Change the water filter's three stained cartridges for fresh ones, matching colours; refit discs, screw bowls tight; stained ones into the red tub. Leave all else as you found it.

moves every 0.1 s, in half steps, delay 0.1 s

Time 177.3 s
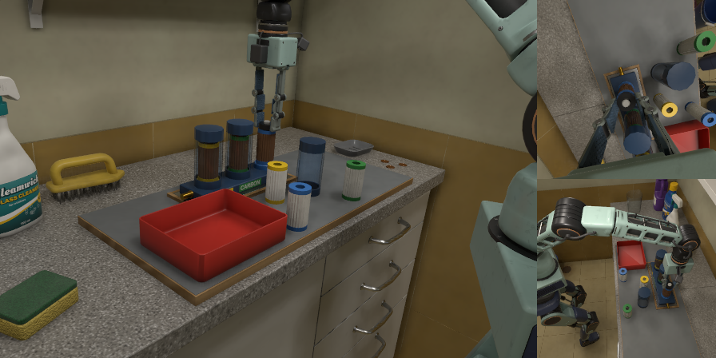C521 R504559494500600500575500434037e564469432

hold
hold
R502478499
R504454501
R512434505
R522436513e518488499
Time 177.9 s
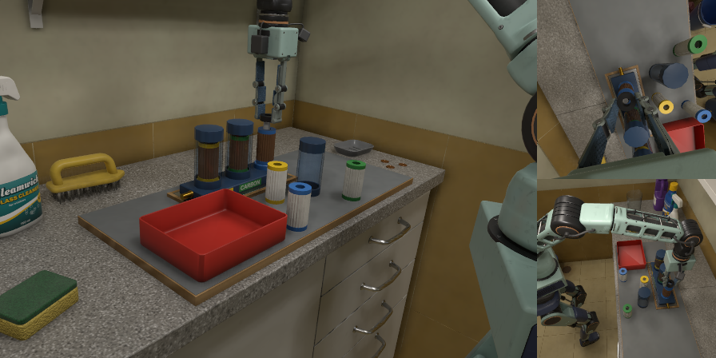C521 R505552494500600500575500434037e564468431

R538456525e526494505
R553488533
R555528535
R550558532
R545580527
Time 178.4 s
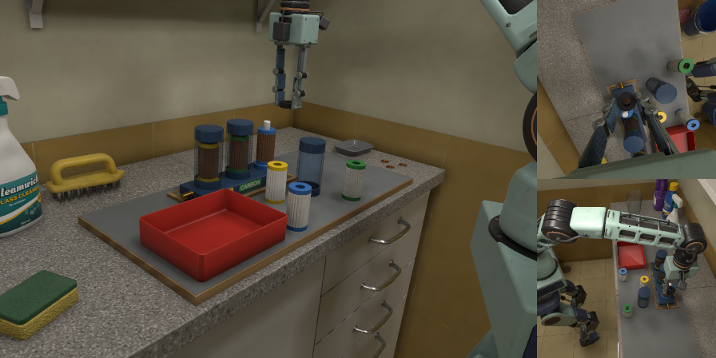C521 R516547501500600500575500434037e570467433

R539588522
R534594520
R532596520
R532594520
R530586519
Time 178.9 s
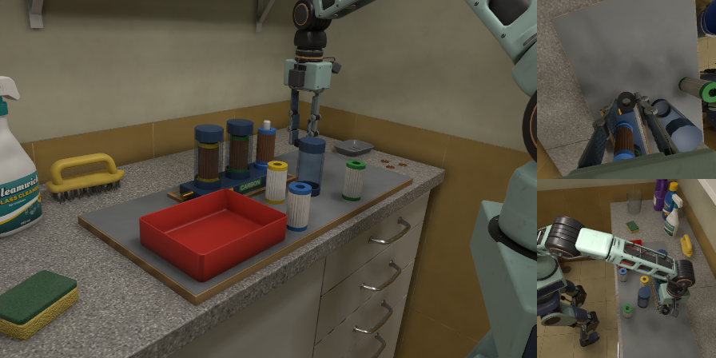C521 R527574508501600500575499434037e574474439

R519570509
R507550502
R500530500
R498516501
R498506501
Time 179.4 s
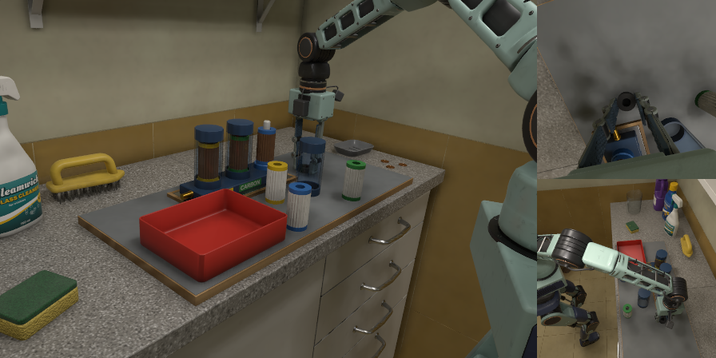C521 R531589510500600500575500434037e575481444

R500502500500500500517
hold
hold
hold
hold
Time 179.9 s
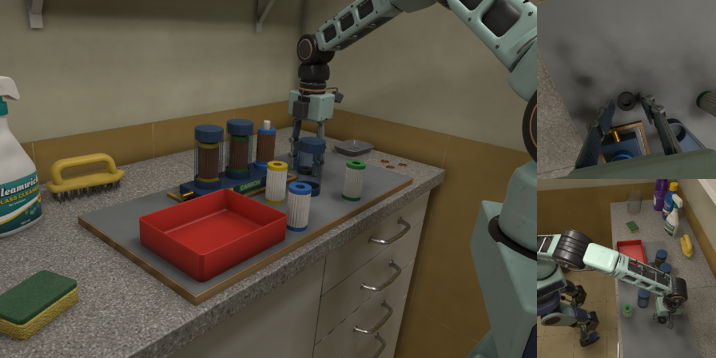C521 R530590510500600500575500434054e575482444

hold
R500478500
R498452499500500500508
R485430492
R473420485
R463414479
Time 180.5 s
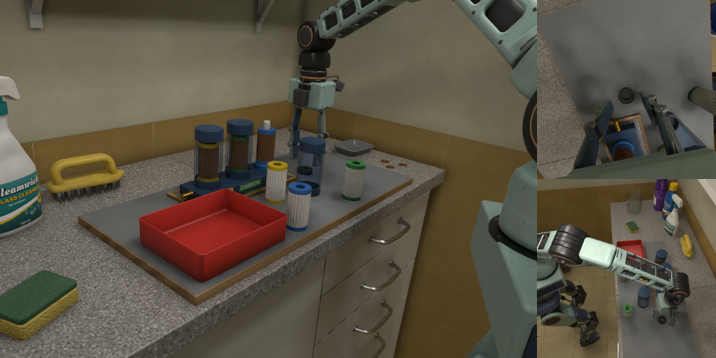C521 R529581509500600500575500434062e575477441

R463412477
R463412477
R463412479
R463420479
R461430478
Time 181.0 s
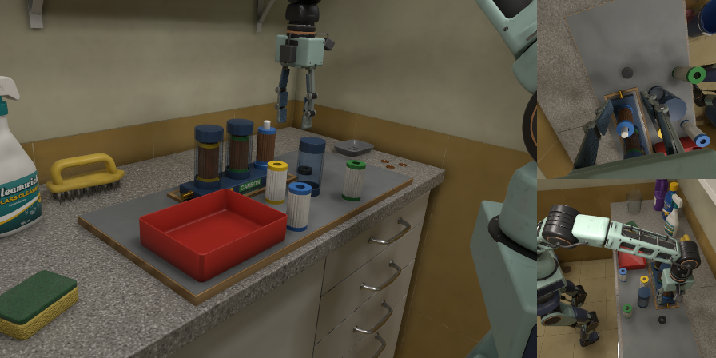C521 R519556503500600500575500434062e571469434

R453458471
R446488469
R453524473
R466550480e489514507
R483568490
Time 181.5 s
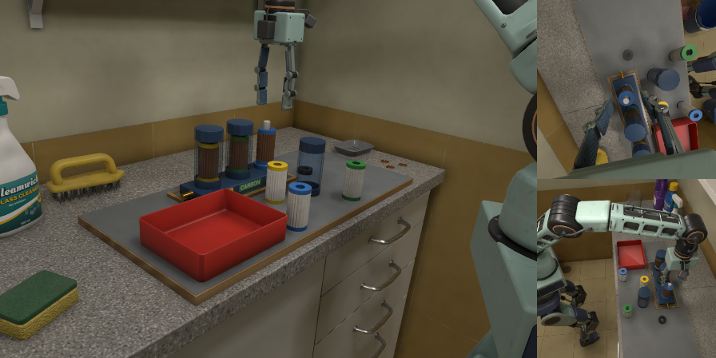C521 R507548495501600500575500434062e565467431

R495574497
R500562500
R500542500
R500520500
hold
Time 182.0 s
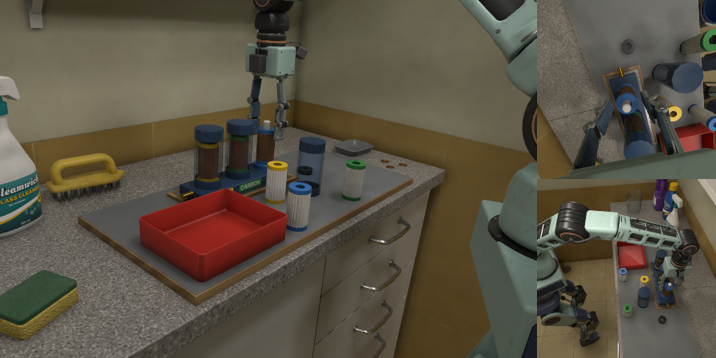C521 R504565494501600500575499434062e564472434

hold
R500500500501500502474
hold
R500500500500500500500
hold
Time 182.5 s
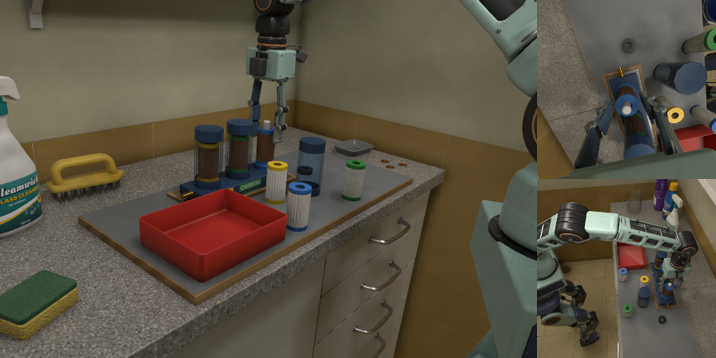C521 R504565494500600500575500434053e564472434

R500500500
hold
R500500500500500500494
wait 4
R500474500
R500446500
